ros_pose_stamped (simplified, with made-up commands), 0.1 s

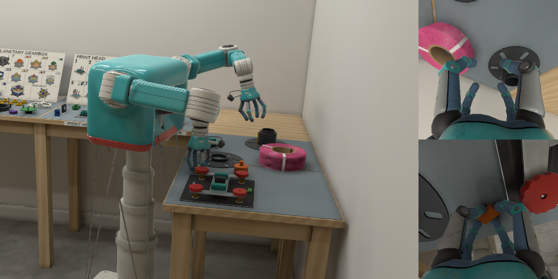R 268 -59 880, 1 0 -100, -80 -60 -1, 19, tips 0 -15 123, 24 0 123, 0 17 124, -26 0 124. L 390 297 1013, 30 2 -95, -95 10 -30, 55, tips 0 34 123, 35 0 124, 0 -35 123, -35 0 123. Base. Camera 772 -1641 1471, -27 92 -28, 95 30 6
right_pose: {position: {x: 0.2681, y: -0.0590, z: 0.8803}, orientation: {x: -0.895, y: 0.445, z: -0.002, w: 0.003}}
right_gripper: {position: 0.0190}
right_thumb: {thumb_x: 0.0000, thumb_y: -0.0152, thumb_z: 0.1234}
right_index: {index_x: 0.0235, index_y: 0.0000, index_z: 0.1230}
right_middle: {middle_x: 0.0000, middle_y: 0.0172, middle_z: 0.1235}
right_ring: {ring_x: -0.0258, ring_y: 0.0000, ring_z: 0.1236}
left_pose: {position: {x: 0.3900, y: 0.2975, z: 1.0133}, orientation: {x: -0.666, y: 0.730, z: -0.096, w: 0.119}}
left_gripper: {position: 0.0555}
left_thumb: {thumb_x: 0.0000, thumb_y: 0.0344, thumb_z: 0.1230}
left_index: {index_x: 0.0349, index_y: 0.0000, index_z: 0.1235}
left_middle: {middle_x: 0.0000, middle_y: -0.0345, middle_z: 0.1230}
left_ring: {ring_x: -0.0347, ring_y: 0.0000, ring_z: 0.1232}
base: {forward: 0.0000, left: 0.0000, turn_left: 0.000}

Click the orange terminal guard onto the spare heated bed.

right_pose: {position: {x: 0.2682, y: -0.0590, z: 0.8803}, orientation: {x: -0.895, y: 0.445, z: -0.002, w: 0.003}}
right_gripper: {position: 0.0032}
right_thumb: {thumb_x: 0.0000, thumb_y: -0.0094, thumb_z: 0.1201}
right_index: {index_x: 0.0153, index_y: 0.0000, index_z: 0.1199}
right_middle: {middle_x: 0.0000, middle_y: 0.0081, middle_z: 0.1188}
right_ring: {ring_x: -0.0163, ring_y: 0.0000, ring_z: 0.1196}
left_pose: {position: {x: 0.3899, y: 0.2975, z: 1.0134}, orientation: {x: -0.666, y: 0.730, z: -0.096, w: 0.119}}
left_gripper: {position: 0.0551}
left_index: {index_x: 0.0348, index_y: 0.0000, index_z: 0.1236}
left_middle: {middle_x: 0.0000, middle_y: -0.0346, middle_z: 0.1230}
left_ring: {ring_x: -0.0340, ring_y: 0.0000, ring_z: 0.1234}
